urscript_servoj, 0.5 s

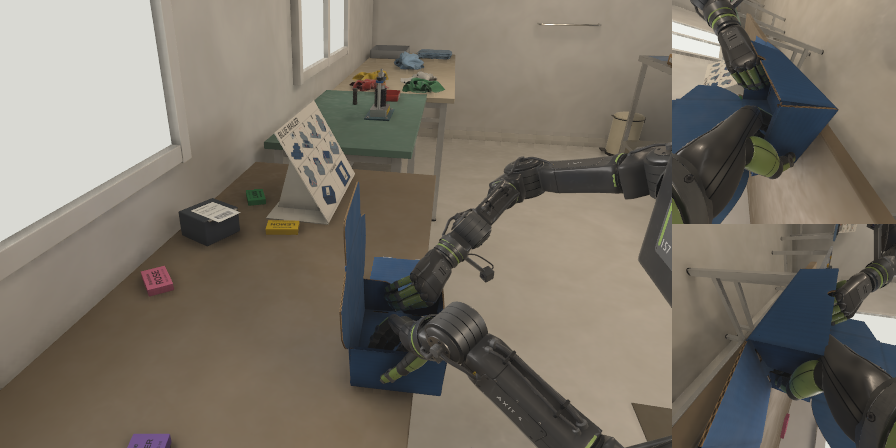R joints 67 40 -84 105 38 -35 -26, 560 -55 829, 77 -3 -64, 0 100 -5, 0, tips 12 34 124, 21 46 124, 3 46 125, -13 47 122, -28 49 109. L joints 41 33 -32 96 66 -70 -69, 561 149 838, 55 2 -84, 1 100 3, 20, tips 16 -32 123, 21 -68 126, 4 -65 126, -13 -61 122, -27 -61 109. Torso joints 342. Base. Camera 530 797 1435, 16 -88 -44, -98 -18 0
servoj([1.1612, 0.6956, -1.4654, 1.8248, 0.6547, -0.6057, -0.4575]) # right
rq_move(255) # right
set_thumb([0.012, 0.034, 0.124]) # right
set_index([0.021, 0.046, 0.124]) # right
set_middle([0.003, 0.046, 0.125]) # right
set_ring([-0.013, 0.047, 0.122]) # right
set_little([-0.028, 0.049, 0.109]) # right
servoj([0.7112, 0.5846, -0.5532, 1.6830, 1.1484, -1.2143, -1.2010]) # left
rq_move(203) # left
set_thumb([0.016, -0.032, 0.123]) # left
set_index([0.021, -0.068, 0.126]) # left
set_middle([0.004, -0.065, 0.126]) # left
set_ring([-0.013, -0.061, 0.122]) # left
set_little([-0.027, -0.061, 0.109]) # left
set_torso([0.342])
set_base([0.000, 0.000, 0.0000])

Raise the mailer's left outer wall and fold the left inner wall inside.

servoj([1.1406, 0.6972, -1.4636, 1.8211, 0.6216, -0.5913, -0.4539]) # right
set_thumb([0.014, 0.062, 0.112]) # right
set_index([0.018, 0.029, 0.115]) # right
set_middle([0.005, 0.036, 0.119]) # right
servoj([0.7176, 0.5878, -0.5479, 1.6868, 1.1487, -1.2196, -1.1933]) # left
rq_move(250) # left
set_thumb([0.017, -0.053, 0.115]) # left
set_index([0.021, -0.053, 0.121]) # left
set_middle([0.004, -0.055, 0.122]) # left
set_ring([-0.012, -0.057, 0.121]) # left
set_base([0.000, 0.000, -0.0001])
